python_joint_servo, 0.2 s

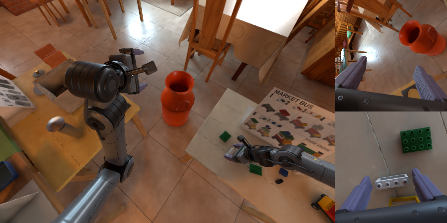R joints 40 86 -85 119 -31 -17 -112, 319 -377 42, 25 20 -95, 64 -77 0, 80. L joints 35 -9 -17 126 5 -110 101, 540 74 481, 74 -27 -61, -64 -2 -77, 94. Torso joints 427. Base. Camera 222 -3 799, 44 -2 -90, -5 -100 0
right.servo_j([0.692, 1.503, -1.484, 2.070, -0.539, -0.289, -1.955])
right.gripper.move(0.080)
left.servo_j([0.614, -0.162, -0.301, 2.202, 0.095, -1.922, 1.755])
left.gripper.move(0.094)
torso.move(0.427)
base.move(0.000, 0.000, 0.000)

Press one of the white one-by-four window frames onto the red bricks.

right.servo_j([0.684, 1.491, -1.489, 2.057, -0.525, -0.291, -1.962])
right.gripper.move(0.040)
